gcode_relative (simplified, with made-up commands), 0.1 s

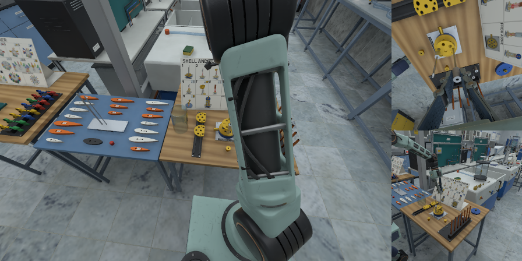R 538 30 245, 0 -34 -94, 100 1 0, 18. Base. Camera -8 144 704, 58 7 -81, 12 -99 0

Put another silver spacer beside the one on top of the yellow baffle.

G91 G1 X-0.1 Y-0.1 Z-9.1 A0.0 B0.0 C0.0 S8.8
